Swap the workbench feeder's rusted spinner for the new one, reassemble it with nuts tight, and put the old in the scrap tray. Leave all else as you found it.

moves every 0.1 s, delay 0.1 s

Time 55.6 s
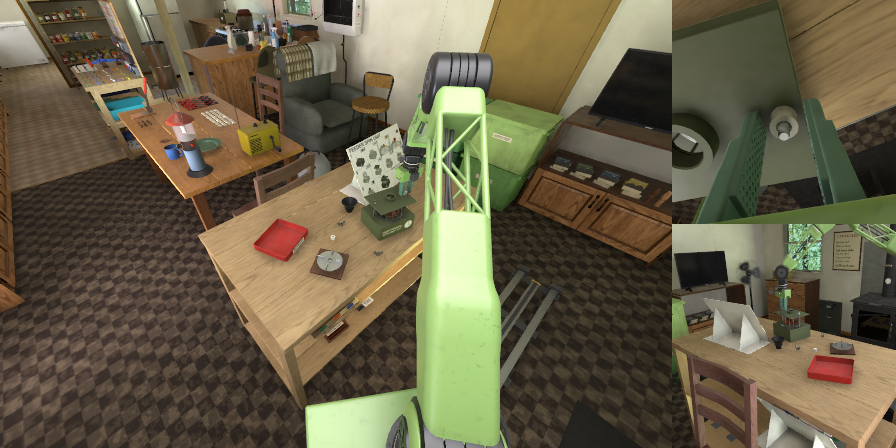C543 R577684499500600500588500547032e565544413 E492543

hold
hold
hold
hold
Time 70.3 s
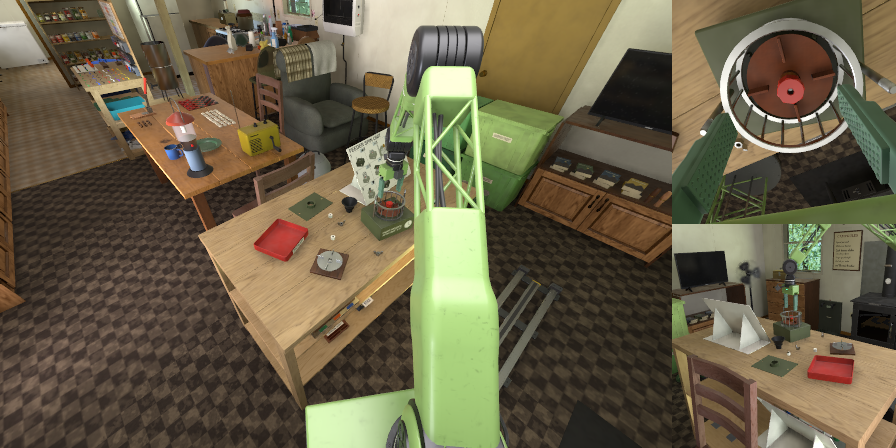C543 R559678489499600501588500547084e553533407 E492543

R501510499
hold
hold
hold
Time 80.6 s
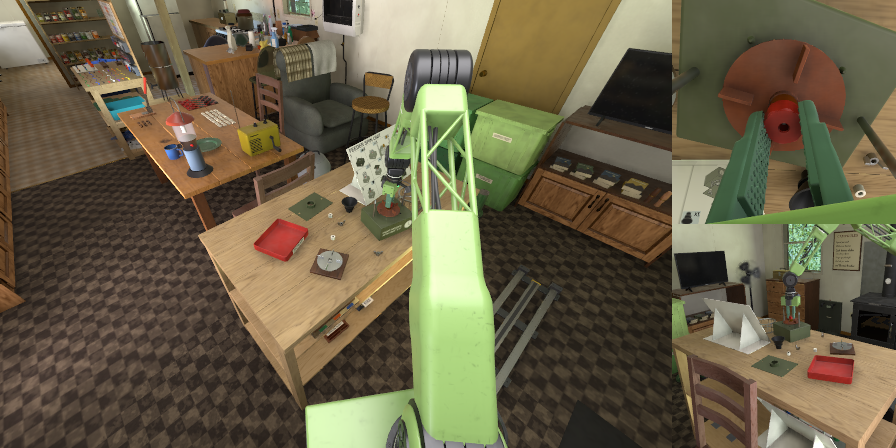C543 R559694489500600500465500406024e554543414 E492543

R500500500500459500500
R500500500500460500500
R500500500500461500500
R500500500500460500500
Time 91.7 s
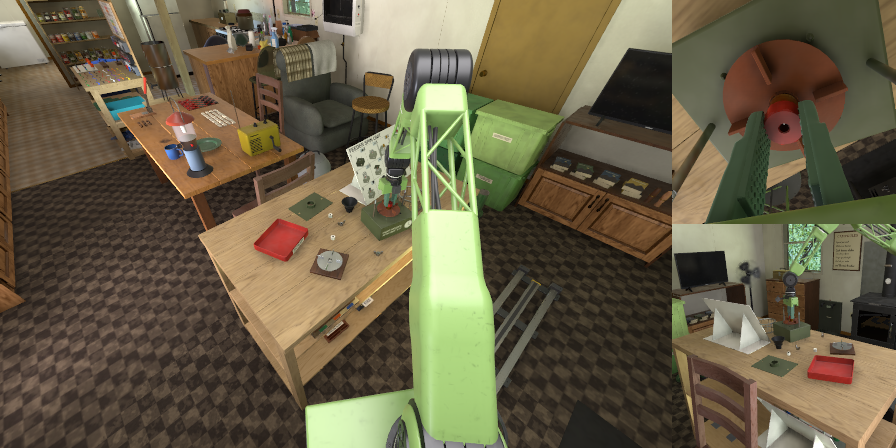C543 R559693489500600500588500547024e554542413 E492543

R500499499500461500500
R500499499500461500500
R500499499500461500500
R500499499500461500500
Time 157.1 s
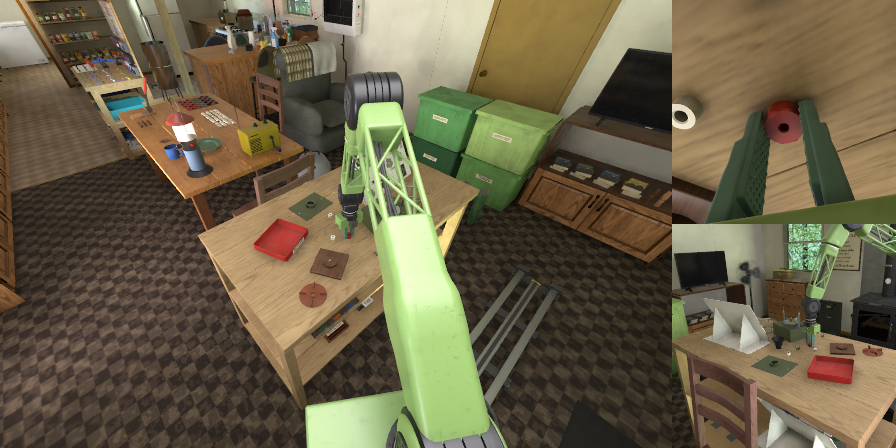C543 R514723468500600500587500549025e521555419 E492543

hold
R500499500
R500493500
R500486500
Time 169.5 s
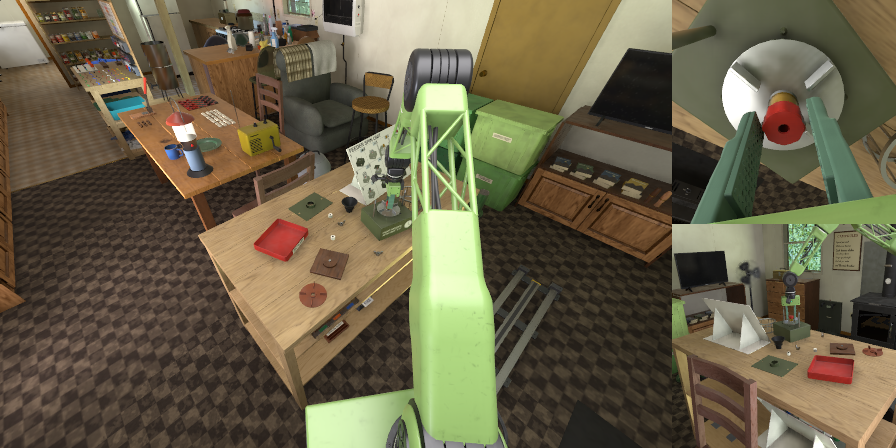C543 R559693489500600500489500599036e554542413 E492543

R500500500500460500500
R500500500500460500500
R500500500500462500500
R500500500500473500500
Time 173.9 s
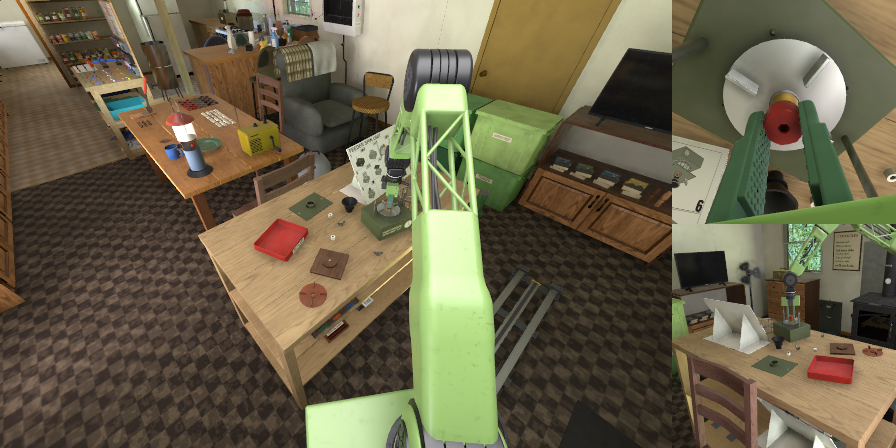C543 R559693489500600500467500405024e554543413 E492543

R500500500500539500500
R500500500500539500500
R500500500500540500500
R500500500500540500500
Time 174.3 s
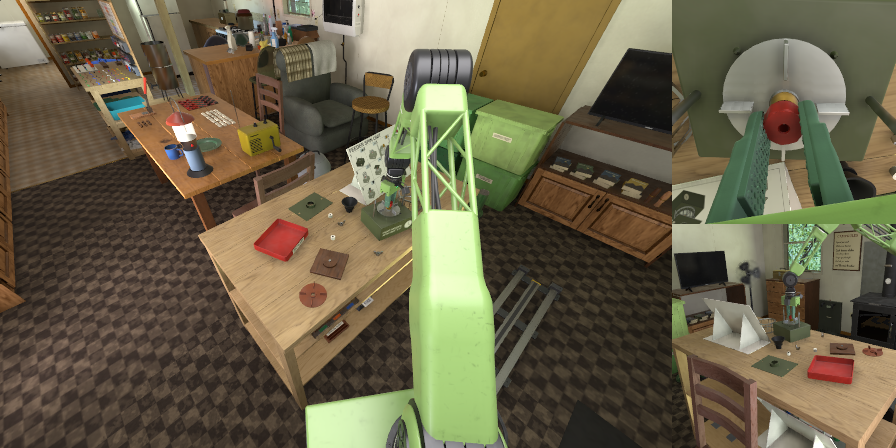C543 R559693489500600500419500441024e554543413 E492543

R500500500500539500500
R500500500500533500500
R500500500500517500500
R500500500500505500500
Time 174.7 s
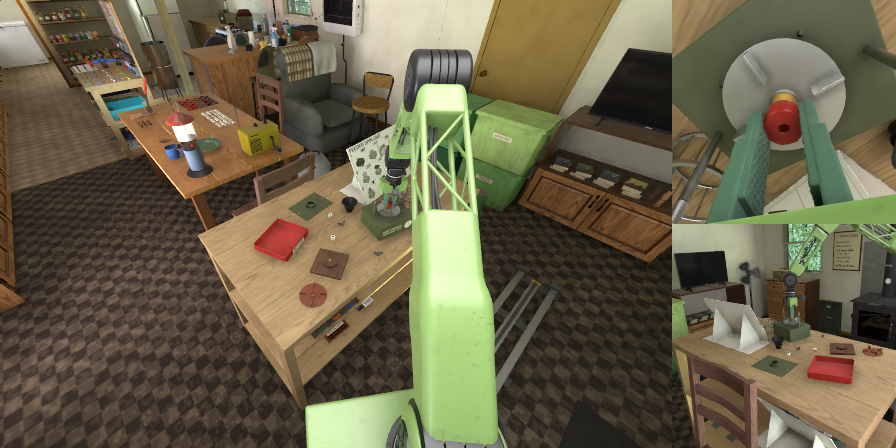C543 R559693489500600500401500489024e554543413 E492543

hold
hold
R500500500500499500512
hold
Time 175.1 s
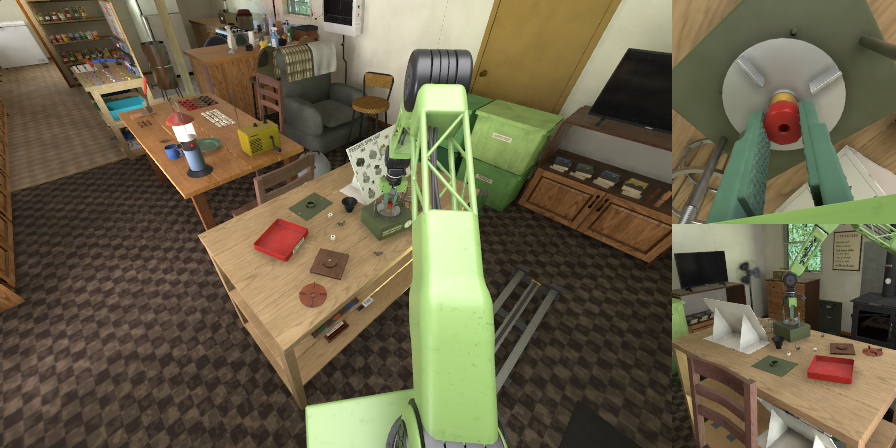C543 R559693489500600500400500490024e554543413 E492543

R500500500500500500500
hold
R500500500500494500500
R500500500500478500500
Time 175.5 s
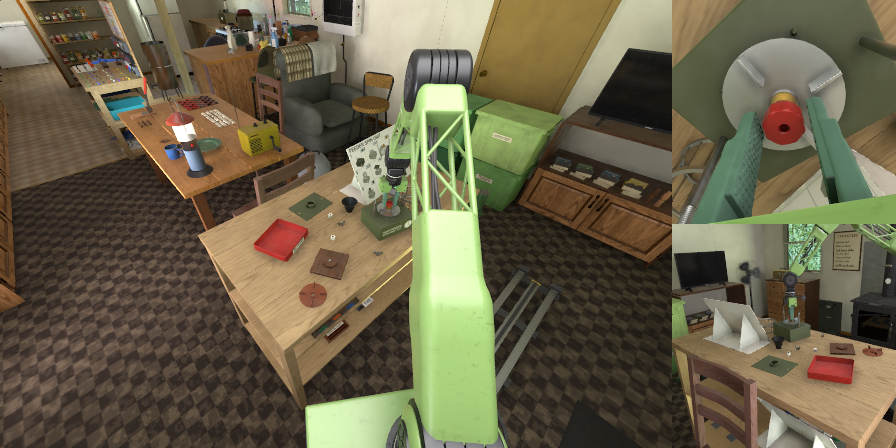C543 R559693489500600500401500489036e554543413 E492543

R500500500500466500500
R500500500500462500500
R500500500500461500500
R500500500500460500500
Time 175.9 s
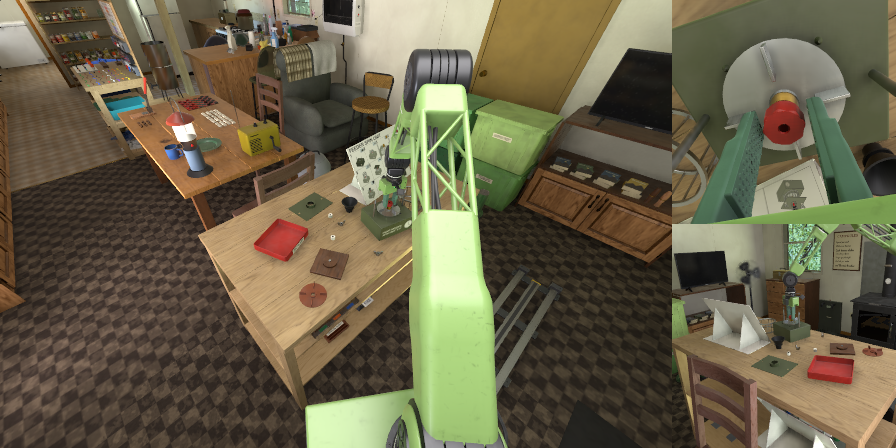C543 R559693489500600500419500442036e554543413 E492543

R500500500500460500500
R500500500500461500500
R500500500500461500500
R500500500500461500500
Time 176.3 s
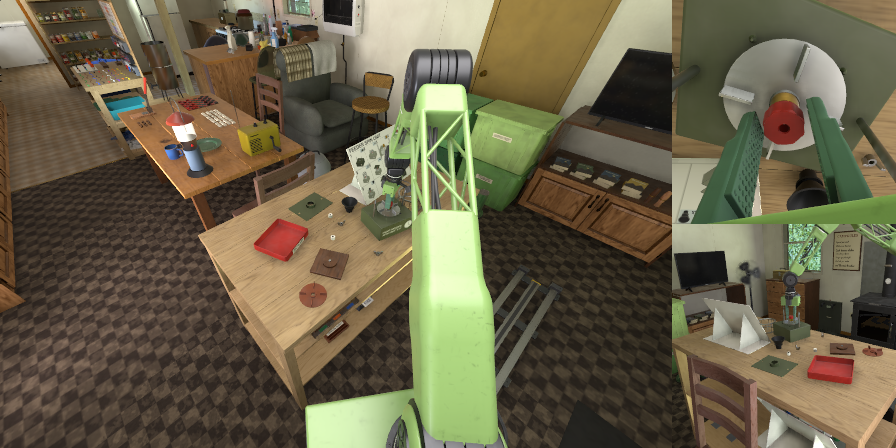C543 R559693489500600500467500406036e554543413 E492543

R500500500500461500500
R500500500500461500500
R500500500500461500500
R500500500500461500500
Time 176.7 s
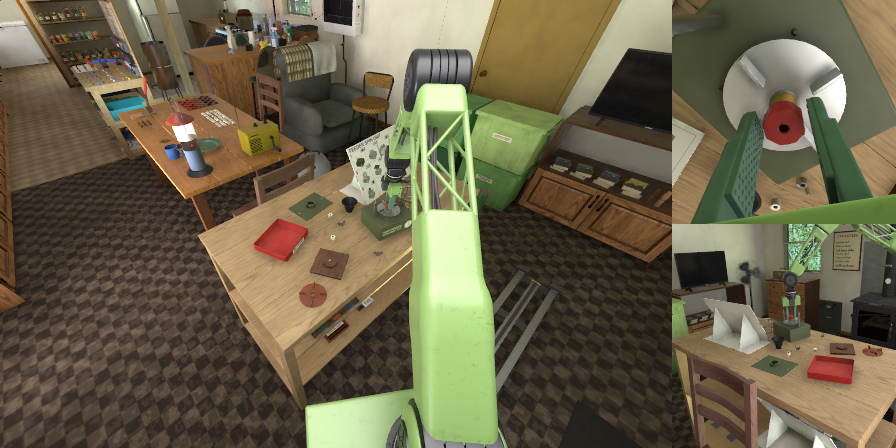C543 R559693489500600500526500403036e554543413 E492543

R500500500500461500500
R500500500500461500500
R500500500500461500500
R500500500500461500500
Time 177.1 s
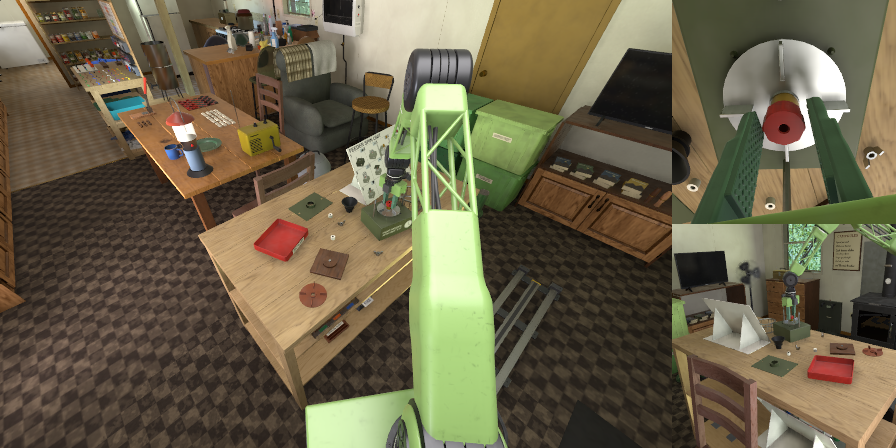C543 R559693489500600500576500435036e554542413 E492543

R500500500500461500500
R500500500500461500500
R500500500500461500500
R500500500500460500500
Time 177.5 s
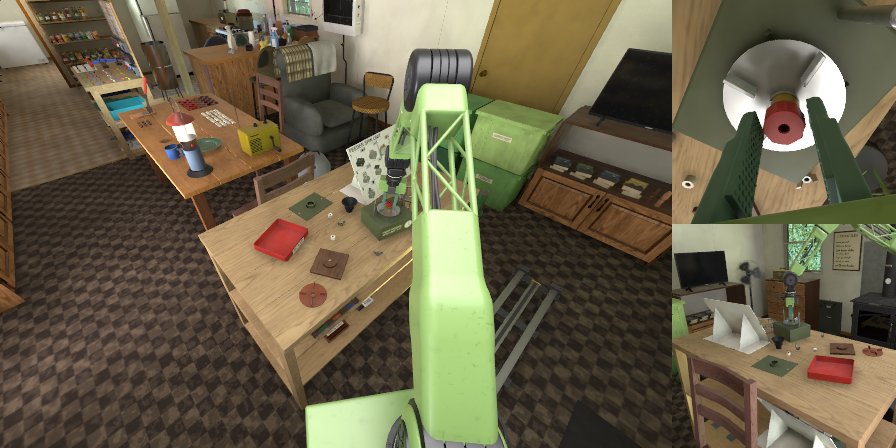C543 R559693489500600500599500490036e554542413 E492543

R500500501500460500500
R500500501500461500500
R500500500500461500500
R500500499500461500500
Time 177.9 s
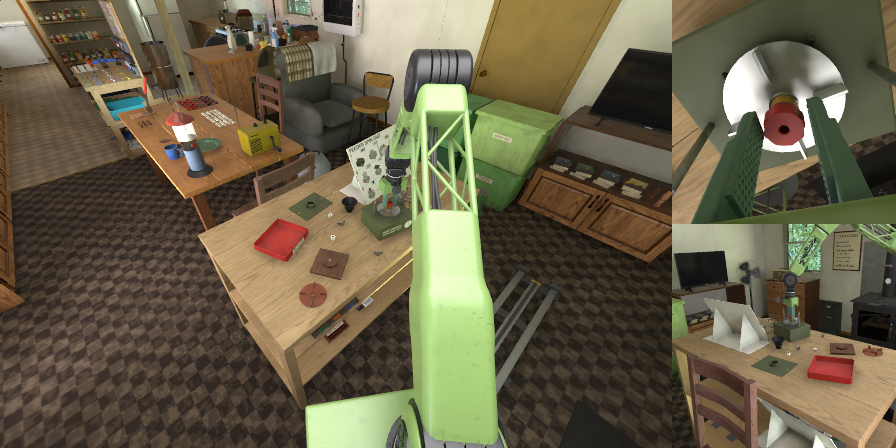C543 R559693489500600500587500549036e554543413 E492543

R500500500500461500500
R500500500500461500500
R500500500500461500500
R500500500500461499500
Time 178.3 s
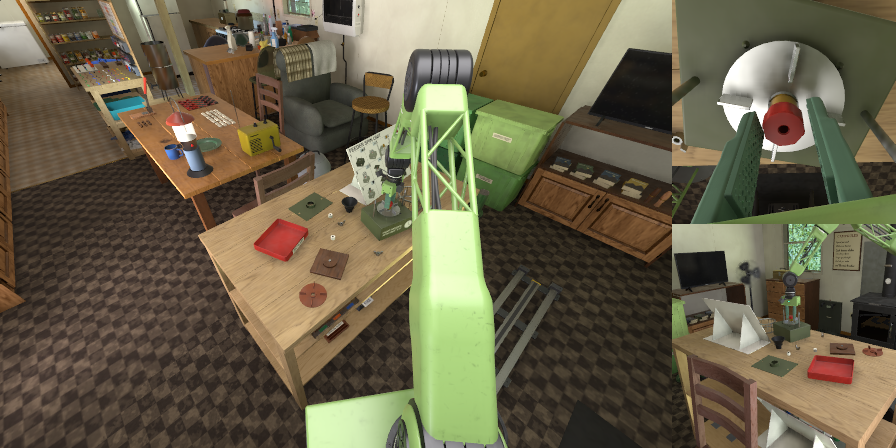C543 R559693489499600500544500590036e554543413 E492543

R500500500500461499500
R500500500500461500500
R501500500500461500500
R500500500500461500500
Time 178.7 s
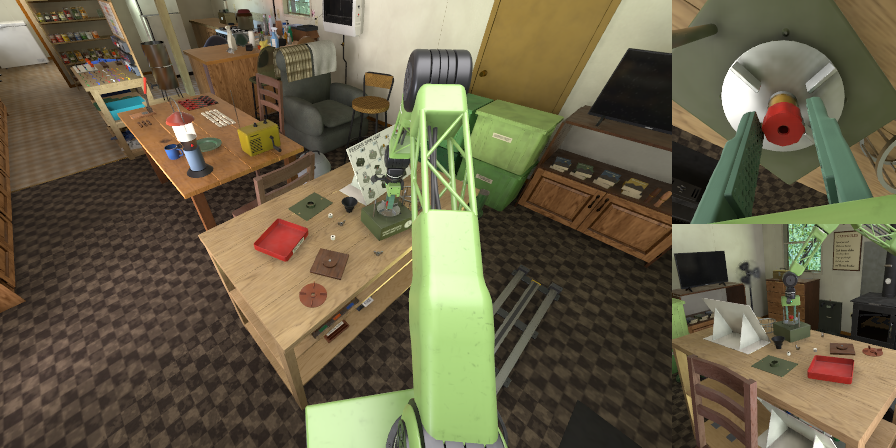C543 R559693489500600500486500599036e554543414 E492543

R499500500500461500500
R500500500500461500500
R501500500500462500500
R500500500500476500500
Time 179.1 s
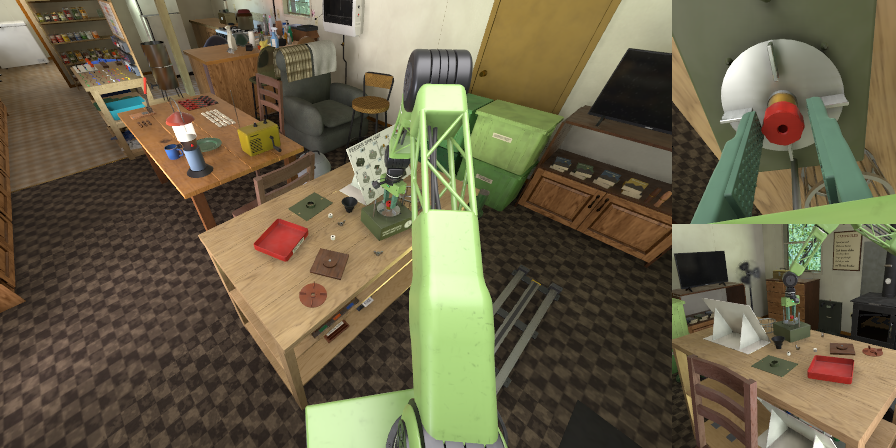C543 R559693489500600500432500573036e554543414 E492543

R500500500500492500500
hold
R500500500500500500479
hold
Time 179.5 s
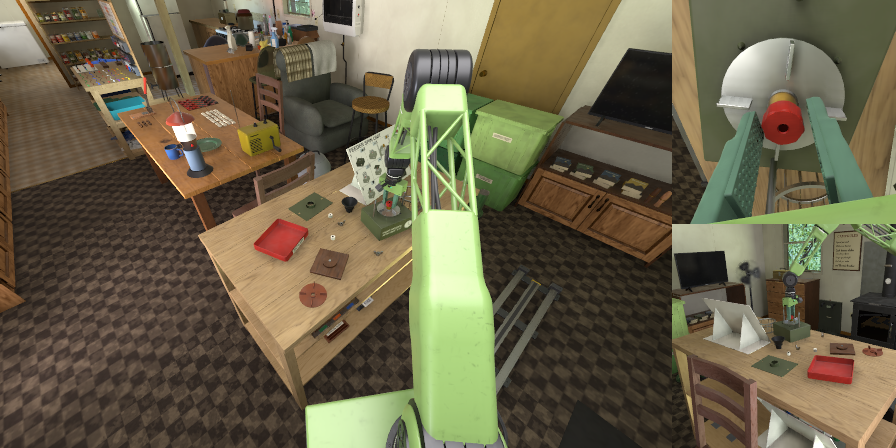C543 R559693489500600500422500563036e554543414 E492543

hold
hold
hold
hold
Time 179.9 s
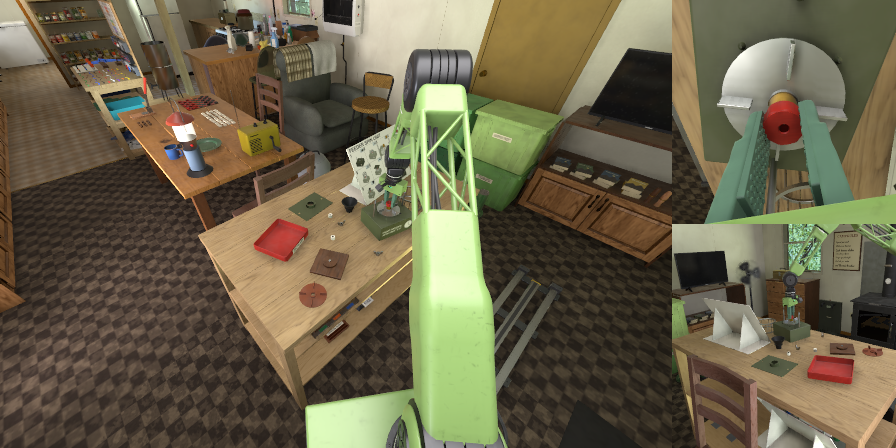C543 R559693489500600500422500563024e554543414 E492543

R500500500500502500500
R500500500500515500500
R500500500500531500500
R500500500500538500500
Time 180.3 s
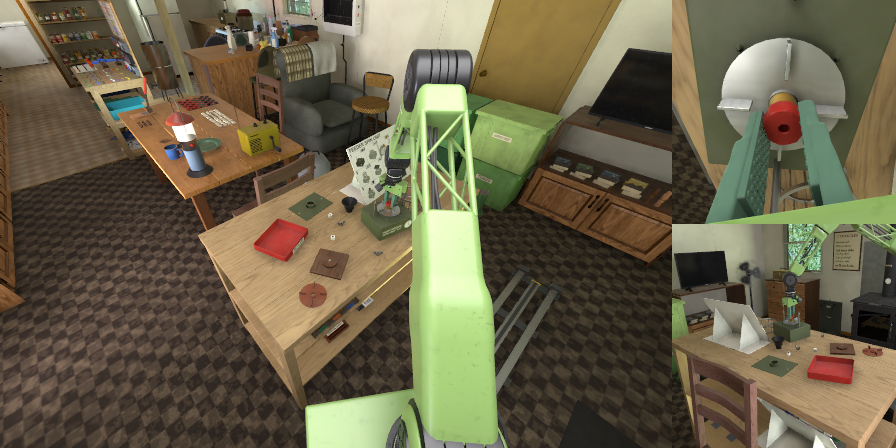C543 R559693489500600500433500575024e554543414 E492543

R500500500500539500500
R500500500500539500500
R500500500500539500500
R500500500500539500500
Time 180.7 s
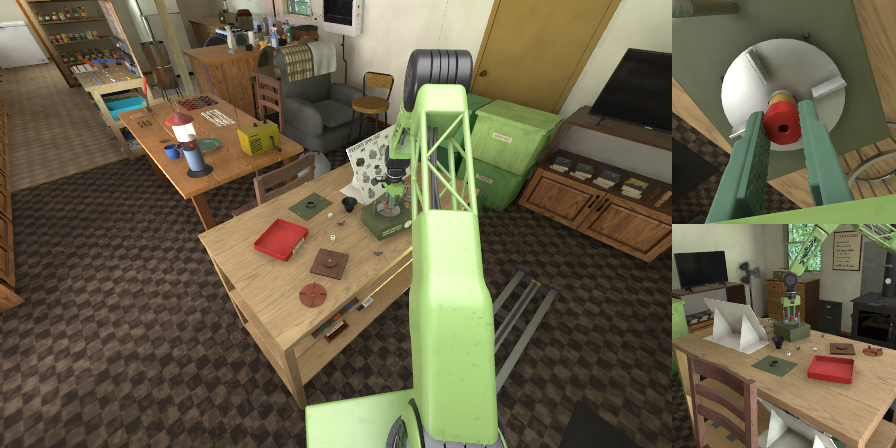C543 R559693489500600500487500599024e554543414 E492543

R500500500500539500500
R500500500500540500500
R500500500500540500500
R500500500500539500500
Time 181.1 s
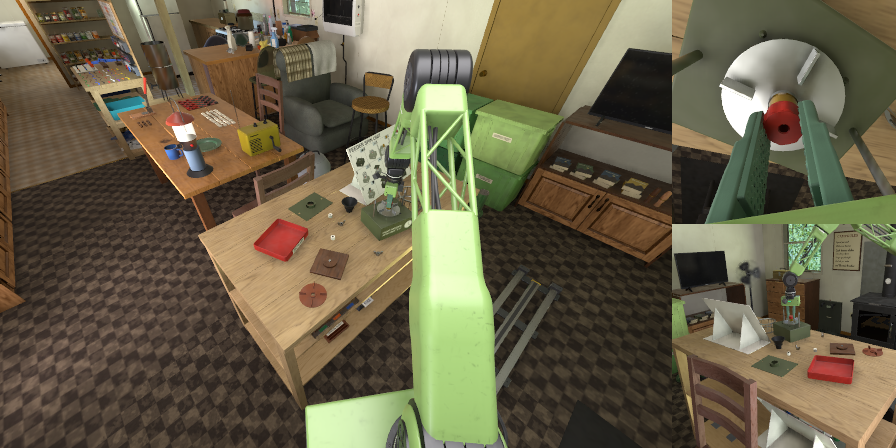C543 R559694489500600500547500589024e554543414 E492543

R500500500500539500500
R500500500500539500500
R500500500500539500500
R500500501500539500500
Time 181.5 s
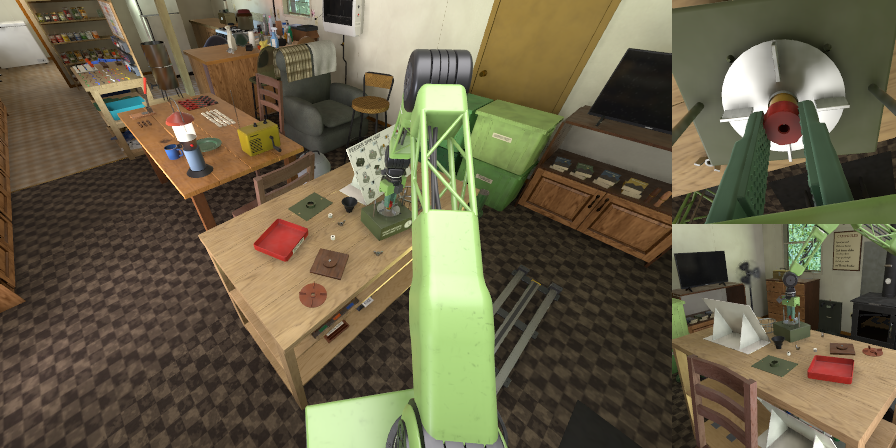C543 R559694489500600500588500547024e554543414 E492543

R500500501500539500500
R500500501500539500500
R500500501500540500500
R500500501500540500500
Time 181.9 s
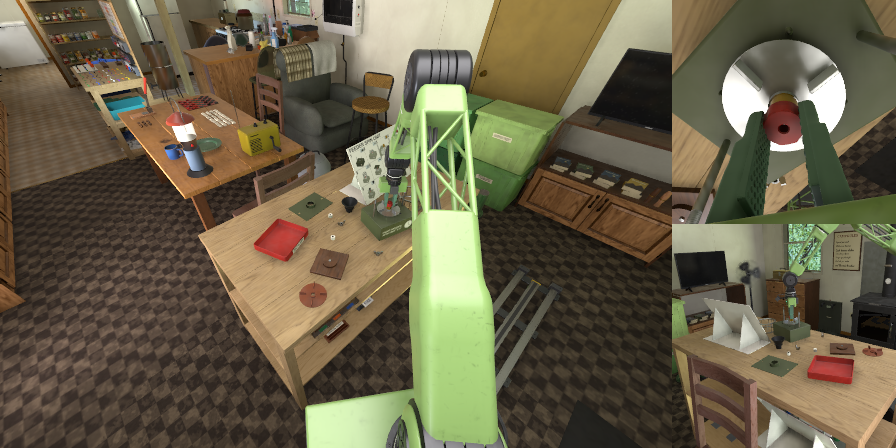C543 R559694489500600500599500488024e554543414 E492543

R500500501500539500500
R500500501500539500500
R500500501500539500500
R500500501501539500500
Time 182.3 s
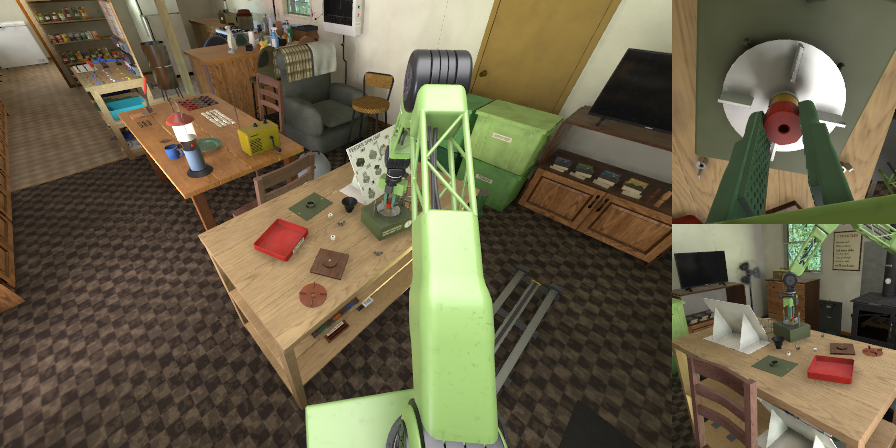C543 R559694489500600500575500434024e554543414 E492543

R500500501501539500500
R500500500500539500500
R500500500500539500500
R500500500500540500500
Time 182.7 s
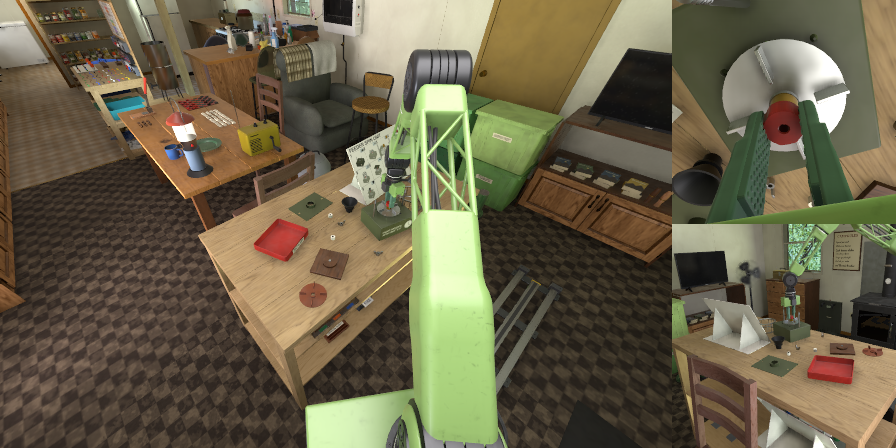C543 R559694489500600500524500403024e554543414 E492543

R500500500500540500500
R500500500500539500500
R500500500500539500500
R500500500500539500500
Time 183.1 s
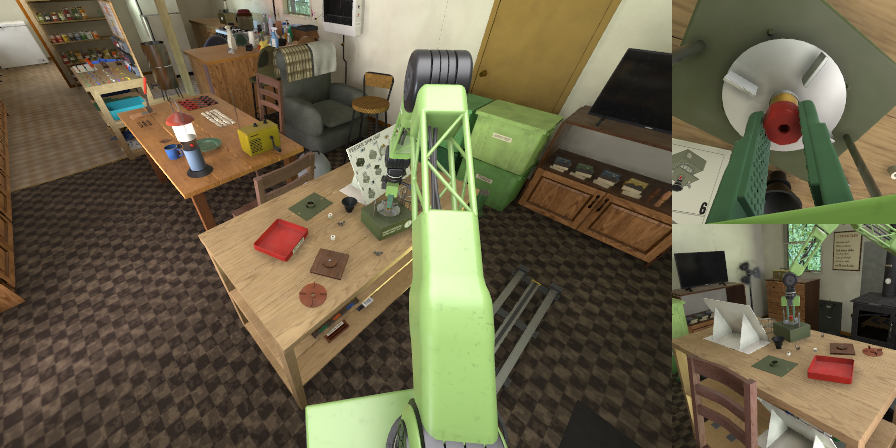C543 R559694489500600500464500407024e554543414 E492543

R500500500500539500500
R500500500500539500500
R500500500500539499500
R500500500500539499500
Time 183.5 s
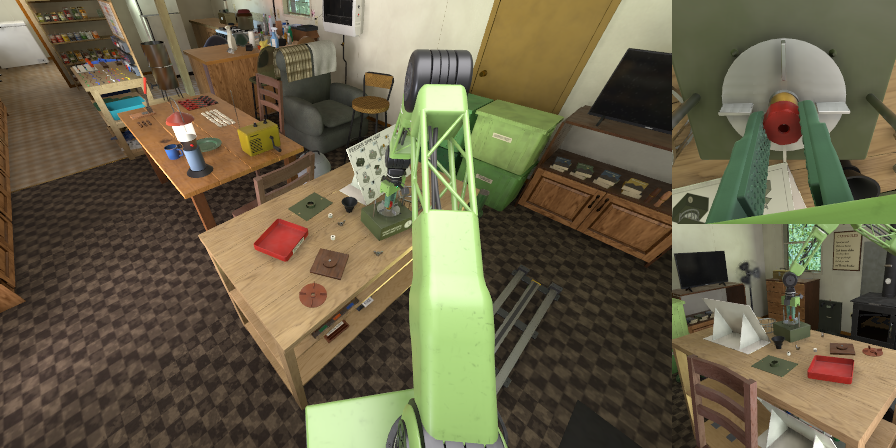C543 R559694489499600500418500443024e554543414 E492543

R500500500500539500500
R500500500500530500500
R500500500500515499500
hold
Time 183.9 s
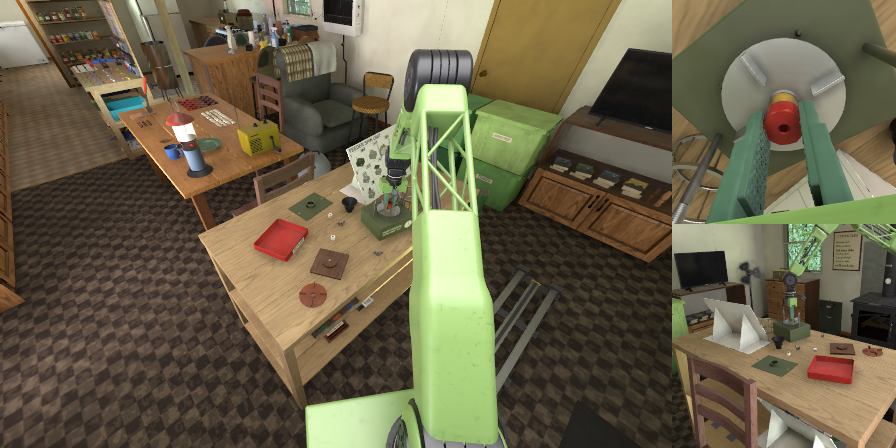C543 R559694489500600500401500489024e554543414 E492543

R500500500500500500500
hold
hold
R500500500500500500512
hold
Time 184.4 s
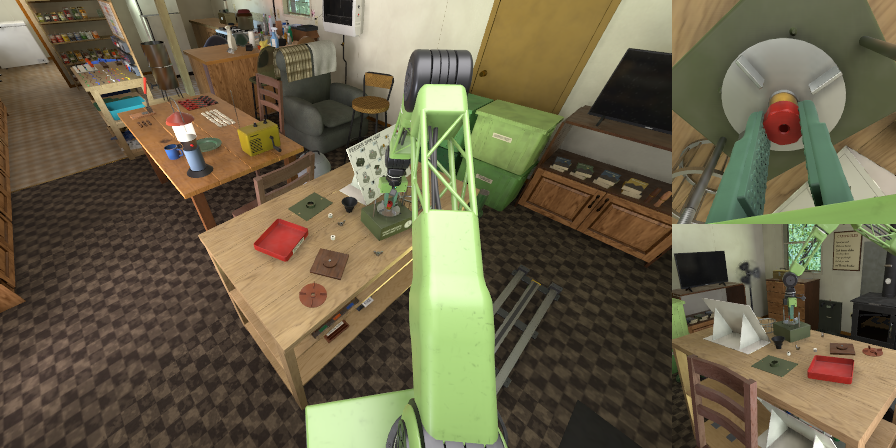C543 R559694489500600500400500490024e554543414 E492543

hold
hold
R500500500500491500500
R500500500500475500500
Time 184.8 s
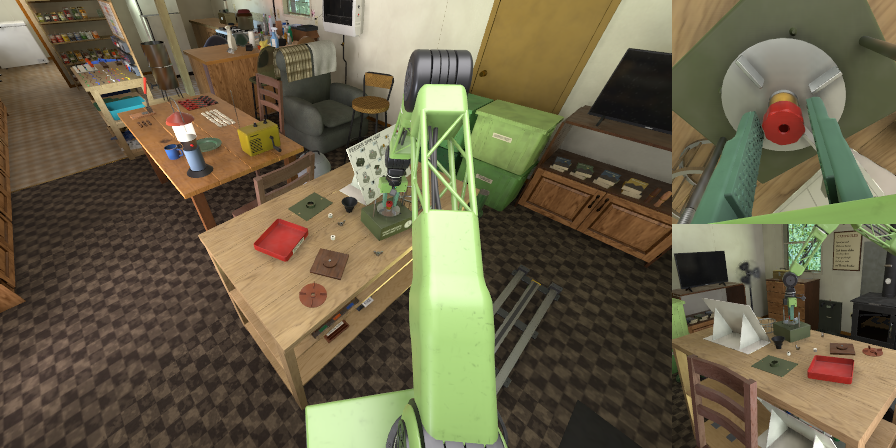C543 R559694489500600500401500489036e554543414 E492543

R500500500500464500500
R500500500500461500500
R500500500500461500500
R500500500500461500500
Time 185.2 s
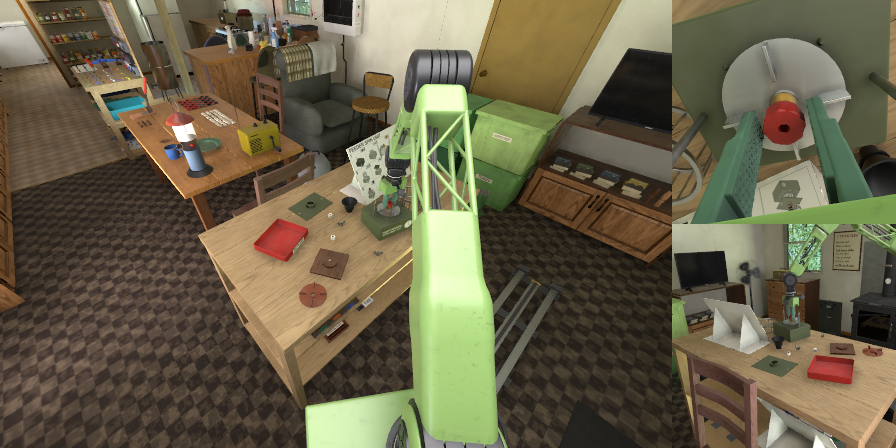C543 R559694489500600500420500439036e554543414 E492543

R500500500500461500500
R500500500500461500500
R500500500500460500500
R500500500500460500500
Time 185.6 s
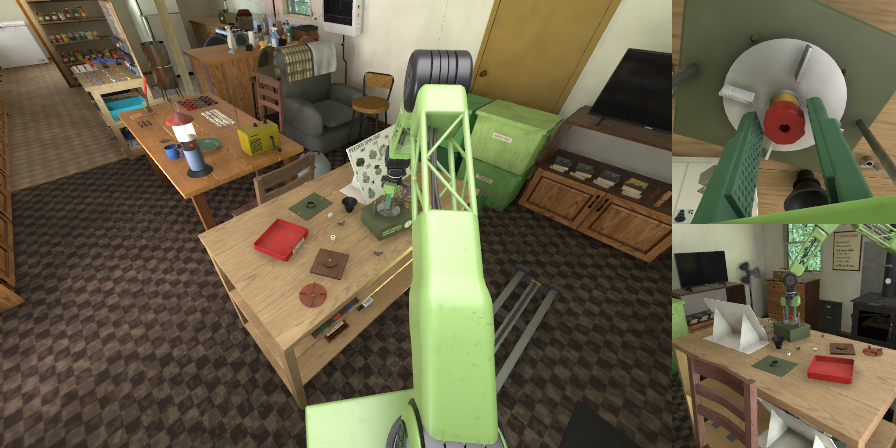C543 R559694489500600500469500405036e554543414 E492543

R500500500500460500500
R500500500500460500500
R500500500500461500500
R500500500500461500500
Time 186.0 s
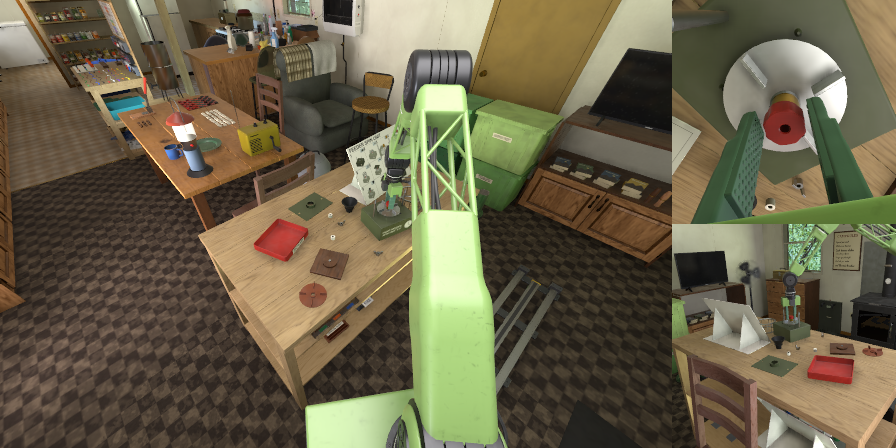C543 R559694489500600500530500405036e554543414 E492543

R500500500500461500500
R500500500500461500500
R500500500500461500500
R500500500500461500500
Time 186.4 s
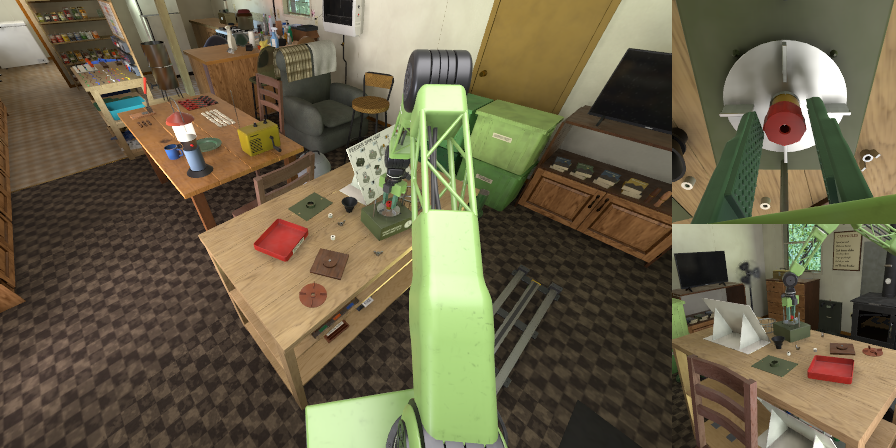C543 R559694489500600500579500438036e554543414 E492543

R500500500500461500500
R500500500500461500500
R500500500500461500500
R500500500500461500500
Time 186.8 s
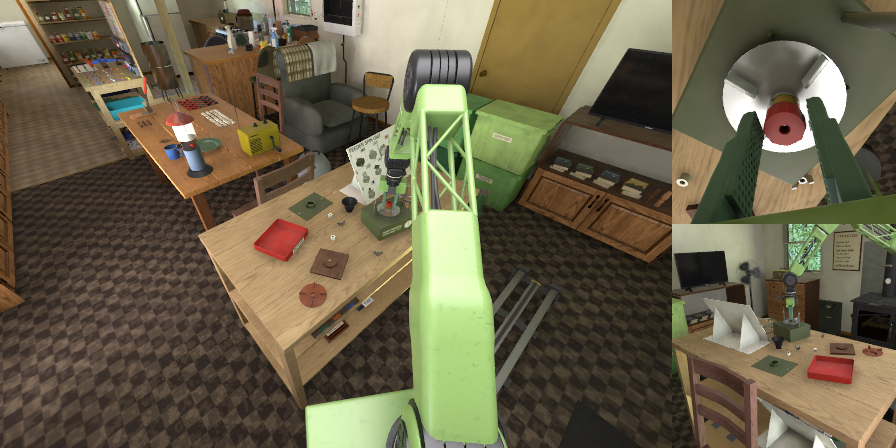C543 R559694489500600500600500494036e554543414 E492543

R500500500500461500500
R500500500500461500500
R500500500500461500500
R500500500500461500500
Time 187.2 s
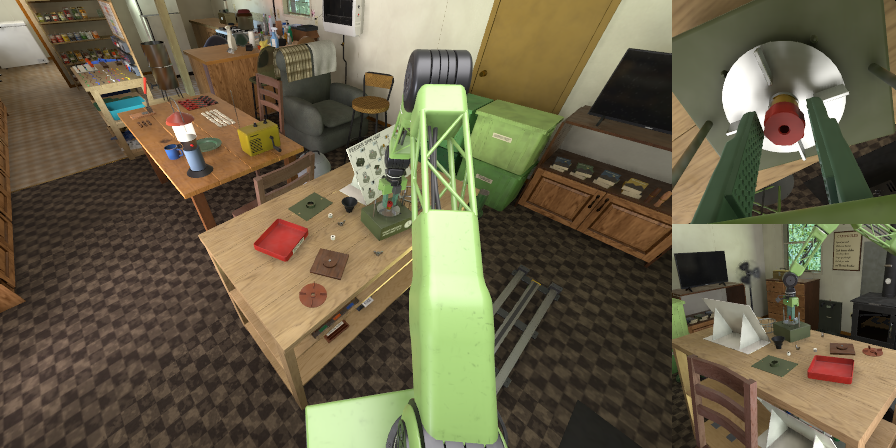C543 R559694489500600500586500552036e554543414 E492543

R500500500500461500500
R500500500500460500500
R500500500500460500500
R500500500500460500500
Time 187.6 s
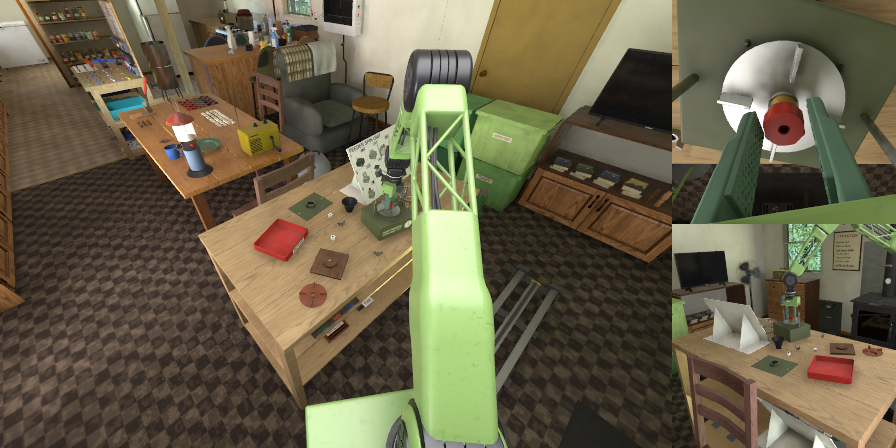C543 R559694489500600500541500591036e554543414 E492543

R500500500500460500500
R500500500500461500500
R500500500500461500500
R500500500500461500500
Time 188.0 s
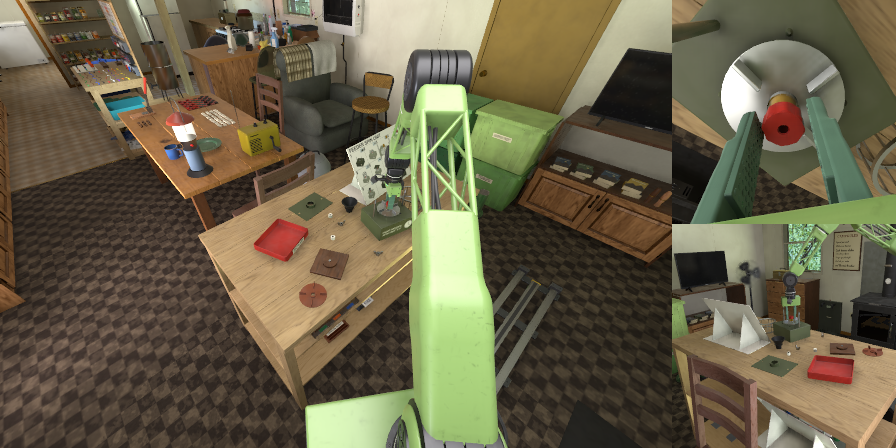C543 R559694489500600500481500598036e554543414 E492543

R500500500500461500500
R500500500500461500500
R500500500500467500500
R500500500500483500500
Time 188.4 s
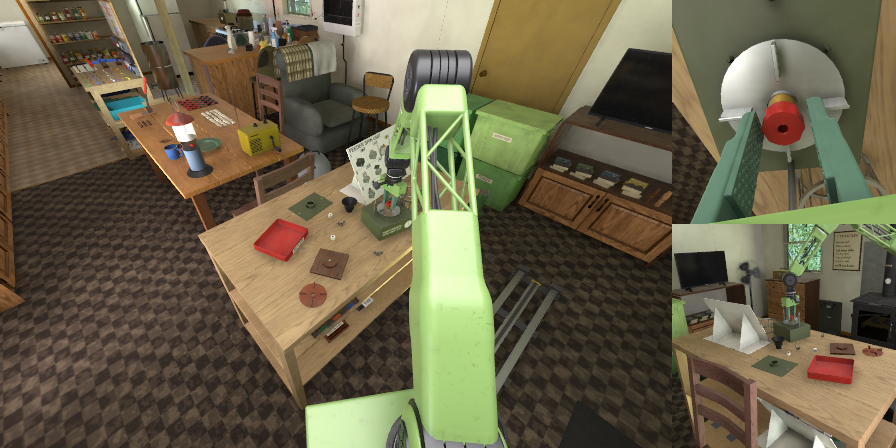C543 R559694489500600500430500571036e554543414 E492543

hold
hold
R500500500500500500479
hold
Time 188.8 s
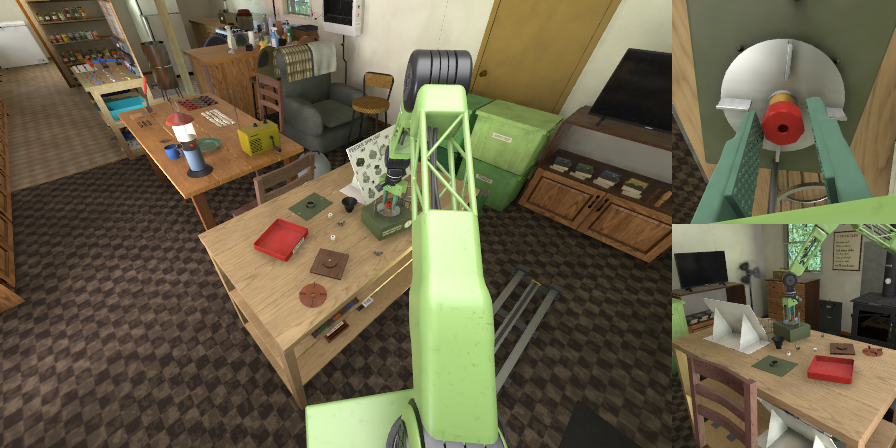C543 R559694489500600500423500564036e554543414 E492543

hold
hold
hold
hold
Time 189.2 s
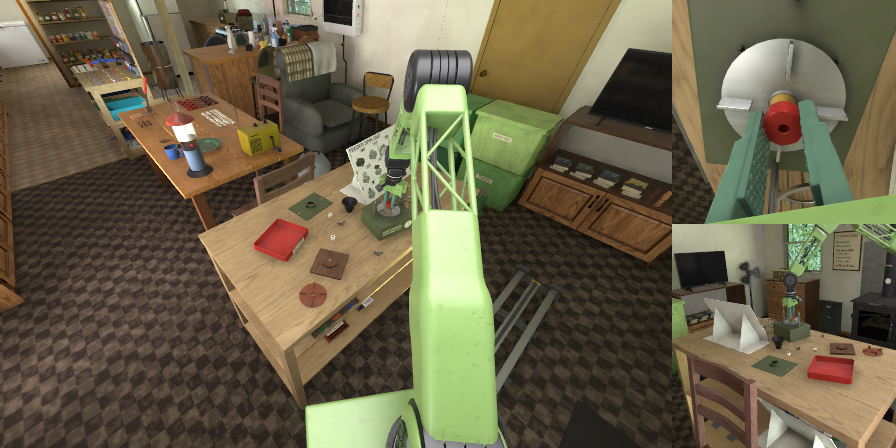C543 R559694489500600500423500564024e554543414 E492543

R500499500500506500500
R500499500500522500500
R500500500500535500500
R500499500500539500500
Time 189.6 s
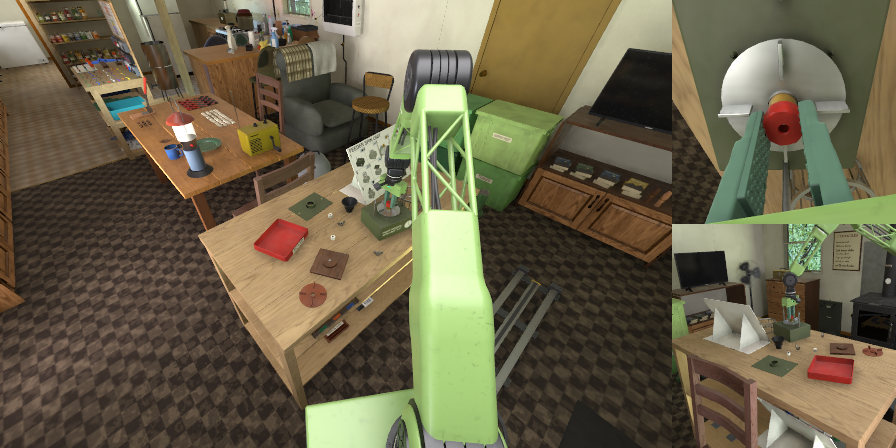C543 R559694489500600500446500584024e554543414 E492543

R500499500500539500500
R500499500500539500500
R500499500500540500500
R500499500500540500500
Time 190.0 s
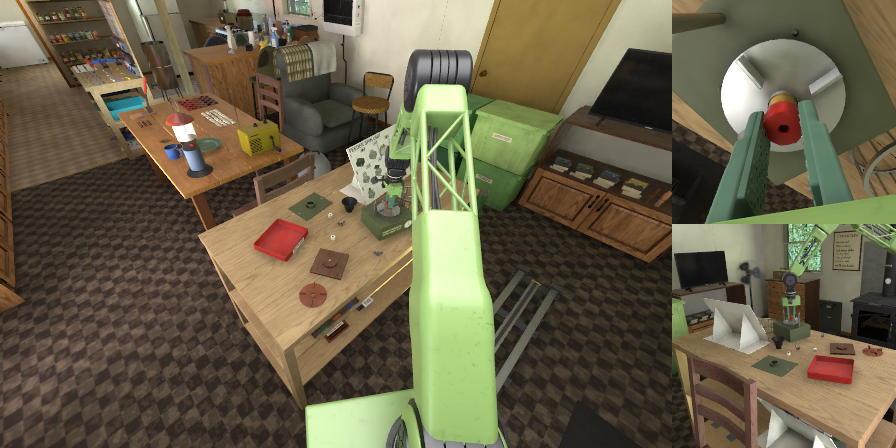C543 R559694489500600500504500600024e554543414 E492543

R500499500500540500500
R500499500500540500500
R500499500500539500500
R500499500500539500500
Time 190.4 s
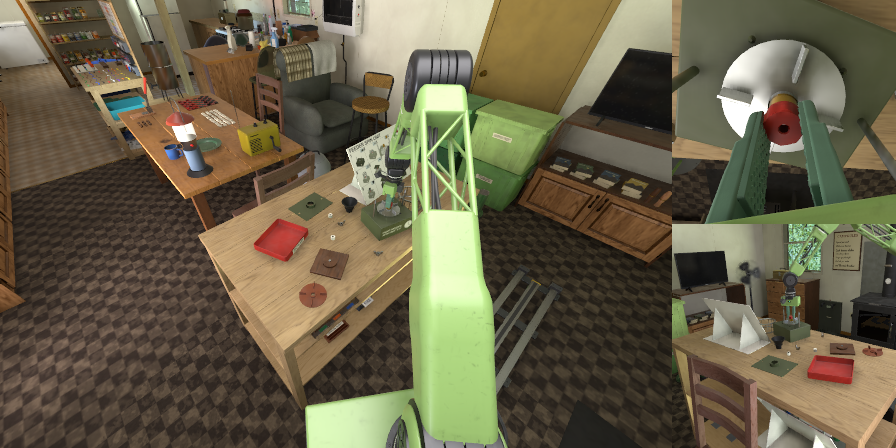C543 R559694489500600500560500580024e554543414 E492543

R500499500500539500500
R500499500500539500500
R500499500500539500500
R500499500500539500500
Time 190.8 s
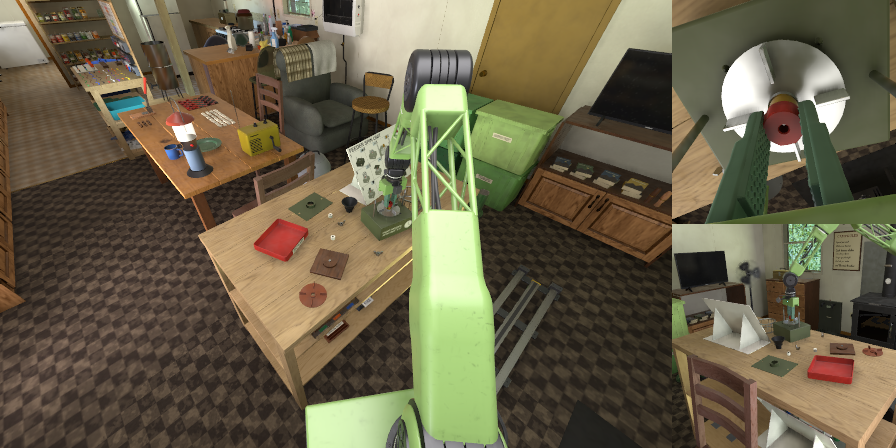C543 R559694489500600500595500532024e554543413 E492543

R500499500500539500500
R500499500500539500500
R500499500500539500500
R500499500500539500500
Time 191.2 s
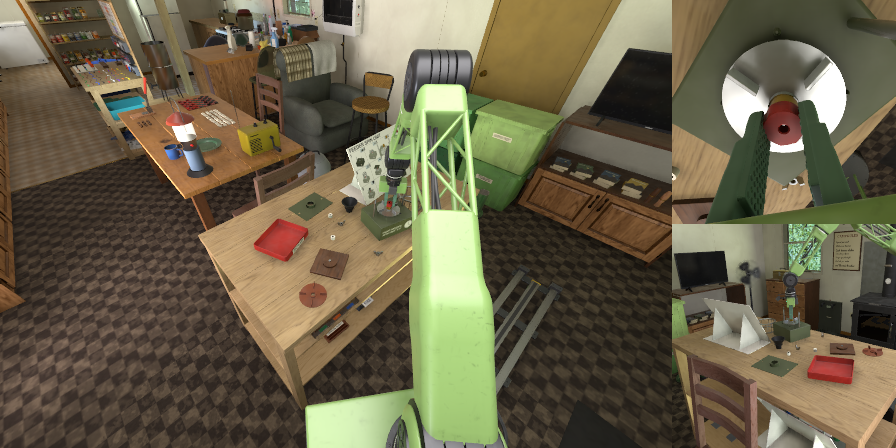C543 R559694489500600500596500472024e554543413 E492543

R500499500500539500500
R500499500500540500500
R500500500500540500500
R500500500500540500500
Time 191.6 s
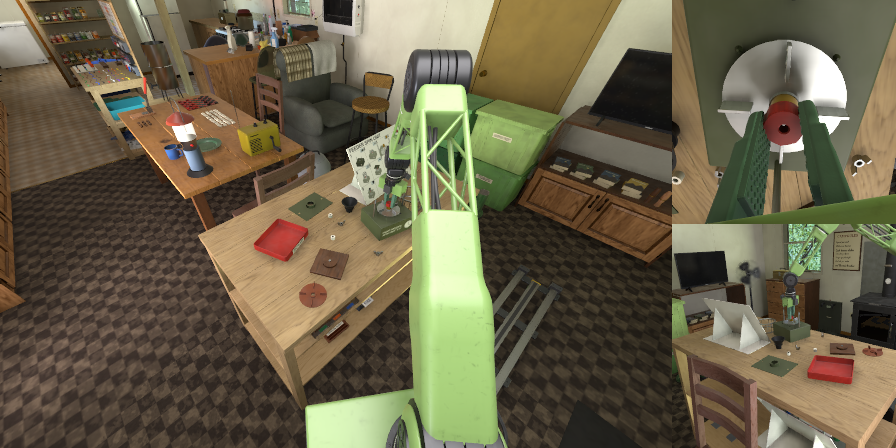C543 R559694489500600500563500422024e554543414 E492543

R500499500500540500500
R500499500500540500500
R500499500500539500500
R500499500500539500500
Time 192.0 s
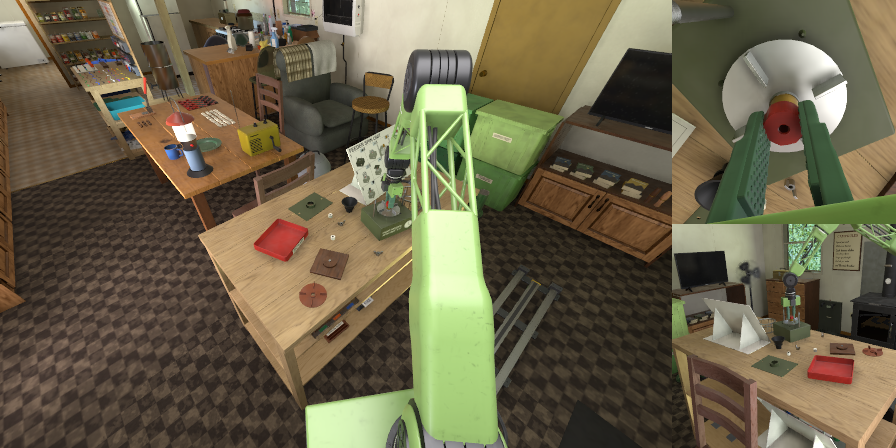C543 R559694489500600500507500400024e554543414 E492543

R500499500500539500500
R500499500500539500500
R500499500500539500500
R500499500500539500500
